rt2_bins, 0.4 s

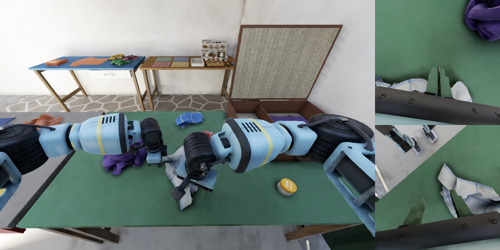R 351 -27 923, -1 0 -100, 40 92 0, 53. L 479 126 867, -1 -1 -100, 100 4 -1, 2. Base. Head 0 41. Camera 170 0 1376, 75 0 -66, 0 -100 0

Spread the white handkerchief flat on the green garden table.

0 122 149 107 127 128 82 142 128 155 143 130 127 151 249 128 128 128 128 128
